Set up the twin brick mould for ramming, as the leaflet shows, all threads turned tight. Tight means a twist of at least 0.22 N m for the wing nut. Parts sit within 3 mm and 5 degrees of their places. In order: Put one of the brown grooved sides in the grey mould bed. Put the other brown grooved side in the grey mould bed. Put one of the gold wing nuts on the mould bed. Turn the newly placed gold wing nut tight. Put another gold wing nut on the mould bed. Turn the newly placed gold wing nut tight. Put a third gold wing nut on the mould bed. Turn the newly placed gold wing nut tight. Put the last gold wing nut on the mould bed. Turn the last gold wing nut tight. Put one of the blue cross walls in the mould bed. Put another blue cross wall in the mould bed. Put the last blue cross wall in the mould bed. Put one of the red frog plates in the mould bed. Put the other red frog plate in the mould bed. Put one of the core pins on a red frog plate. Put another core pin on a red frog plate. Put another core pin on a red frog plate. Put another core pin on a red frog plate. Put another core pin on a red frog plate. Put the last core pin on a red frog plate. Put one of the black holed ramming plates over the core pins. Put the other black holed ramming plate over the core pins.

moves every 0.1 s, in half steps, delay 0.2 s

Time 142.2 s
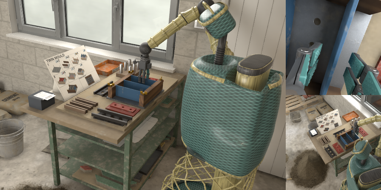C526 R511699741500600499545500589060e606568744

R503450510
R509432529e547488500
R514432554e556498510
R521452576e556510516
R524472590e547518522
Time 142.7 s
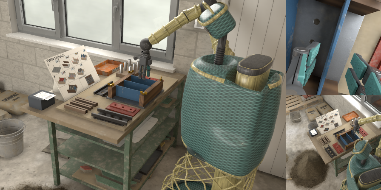C526 R513689746500600499545500589060e615566744

R527490595e538524525
R528500598e531528524
R527518593e524532526
R523534587e513536528
R517552568e501536526
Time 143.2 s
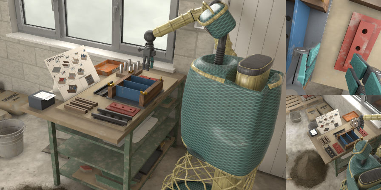C526 R520684770500600499545501589060e625573751

R512566543e490532522
R506556519e488522515
R500526504
hold
hold
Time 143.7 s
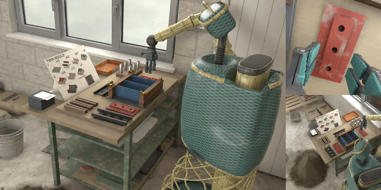C526 R524698784500600499545501589060e624581756

hold
R500534500502500501506
R500566500
R500572500e477532517
R500556500
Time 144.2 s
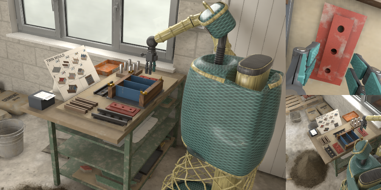C526 R524702783500600500545500589067e621582757

R500530500500500500500
R499508497
hold
hold
R500500500500500500460
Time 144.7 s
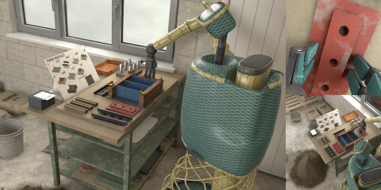C526 R524712783501600500545500589066e619586759

R500500500500500500460
R501498498500500500460
R501498498500500500460
R500492500500500500490
R498464499500500500490
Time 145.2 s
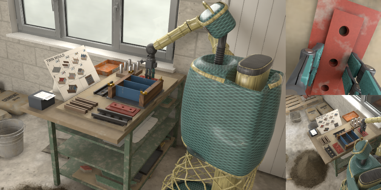C526 R524713783500600499545500590046e619586759

R499432497500500500490
R498408493e530466481
R496402488e531466480
R490408471e520460475
R483418449e507456470
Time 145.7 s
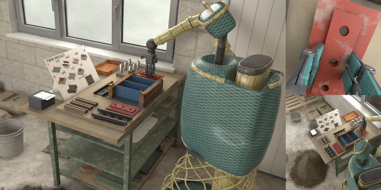C526 R524698783500600500545500589046e625579755

R475440424e492458469
R470462408e481464470
R467482400e471466470
R467494398e464470472
R467498398e459472472
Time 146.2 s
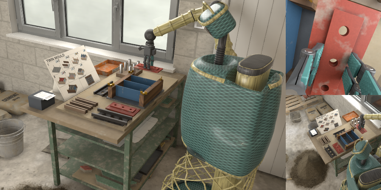C526 R517681765500600500545500590046e621568746

R467500398e457474471
R470504403e455478471
R471510410e454482474
R476524427e456492481
R482534446e457500488
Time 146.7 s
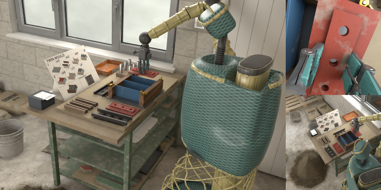C526 R509682739501600500545500590046e609561738

R491526471
hold
R501498498
hold
hold
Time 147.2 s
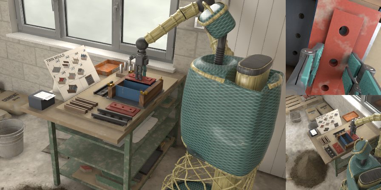C526 R506687729501600500545500590046e603561737

hold
R500506500
R500514500
R500518500
R500514500
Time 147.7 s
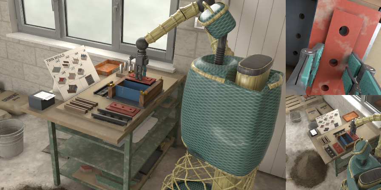C526 R505688729501600500545500590046e602561737

hold
hold
hold
R499530497
R498562499e468524512
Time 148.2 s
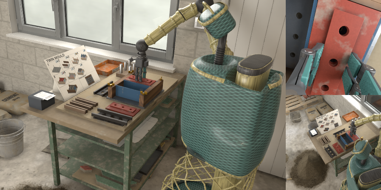C526 R505691729501600500545500590046e601562737

R500576500e463530514
R500568500e464526510
R501548498e473518505
R501530498
R500512500
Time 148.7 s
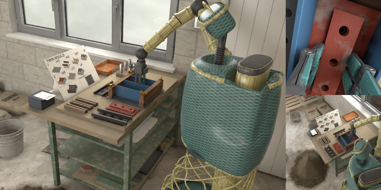C526 R505707729501600499545500590046e592568740

R500502500
hold
hold
R500502500500500500510
R500502500500500500507
hold
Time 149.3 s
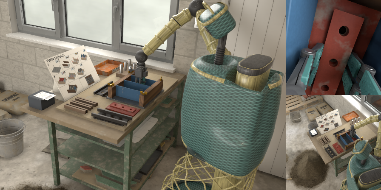C526 R505709729501600500545500589046e591569740

hold
R500494500
R500464500
R499430497e539474493
R499406491e549466488
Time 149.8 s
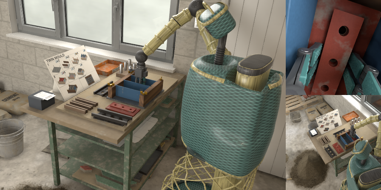C526 R505709729501600500545500589053e593568739

R495402483e543464482
R484418458e517464470
R473438428e489466462
R466466407e462472454
R462488396e445476452
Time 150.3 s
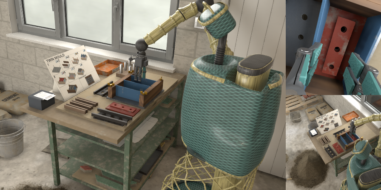C526 R503686723500600500545500589053e599558733

R461500392e438482449
R461502392e438484447
R463502392e439486445
R463500392e440488444
R463502392e440492444
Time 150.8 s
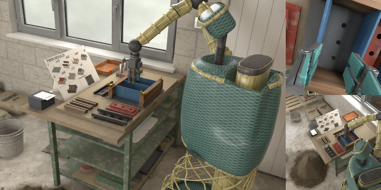C526 R492683695501600500545499589053e583553718

R462506394e440496444
R464522401e436504442
R469540412e433512445
R479560437e434520459
R488570464499500502500e443524475
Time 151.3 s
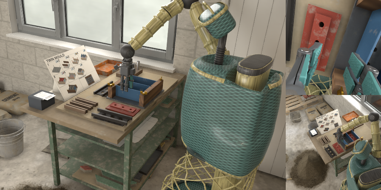C526 R482686667501600500545499589053e565552702

R495548485
hold
hold
hold
hold
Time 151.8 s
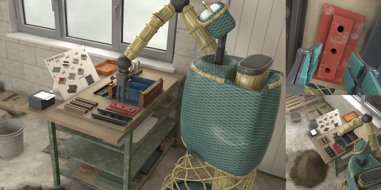C526 R479697660500600500545500589053e557556698

hold
R500500500
hold
R500502500
hold
hold
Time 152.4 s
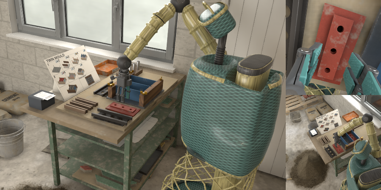C526 R479697660500600500545500589053e556556698

hold
R500534500500500500513
R500566500
R498574499
R498558499e466528494
R503530499e481516499
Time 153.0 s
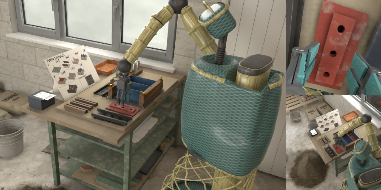C526 R479706661501600500545500589066e550560696

hold
R500500500
hold
R500500500500500500460
R500498500500500500460
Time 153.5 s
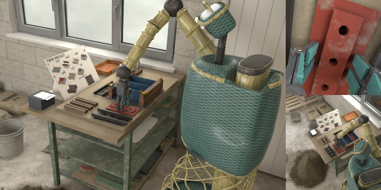C526 R480712661500600500545500589066e547562696

R500498500500500500460
R500500500500500500460
R500494500500500500490
R500464500500500500490
R500428500500500500490
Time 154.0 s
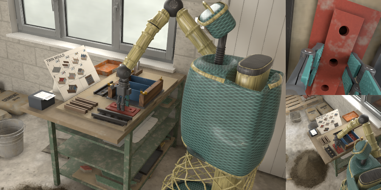C526 R479712661500600500545500589046e547562696

R500404500e558462517
R503400503e563464521
R506406524e566468529
R512414547e571474539
R522442574e568486553
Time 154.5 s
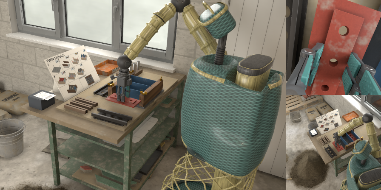C526 R480691662500600500545500590046e563553700

R528472596e561498561
R529494605e556506563
R529500607e554512561
R530504603e551514553
R527510593e542514548
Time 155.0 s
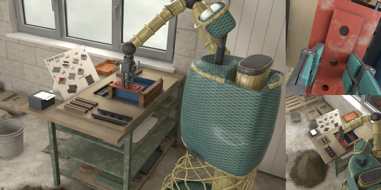C526 R487681684500600499545500590046e580553716

R521526576502500501500e524516539
R515536557e509518527
R509526529
R504508508
hold
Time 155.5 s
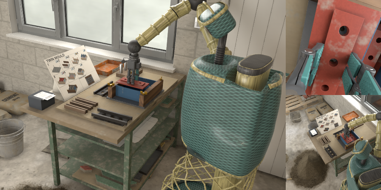C526 R493687705500600500544500590046e586557726

hold
R498506499
R498514499
R500516500
R500512500
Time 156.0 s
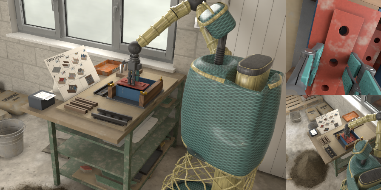C526 R493689705500600500545500590046e585557726

R501506498
hold
hold
R500498500
R500504500
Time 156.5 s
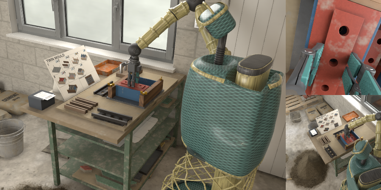C526 R493691705500600500545500589046e584558725

R500530500
R501556498e467522507
R499572497
R500570500
R502552501
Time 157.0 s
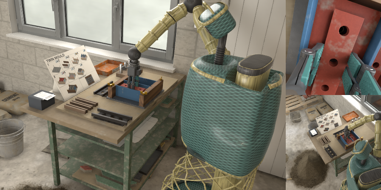C526 R493704705500600500545500590046e578562726

R501530498
hold
hold
R500500500
hold
R500502500500500500510
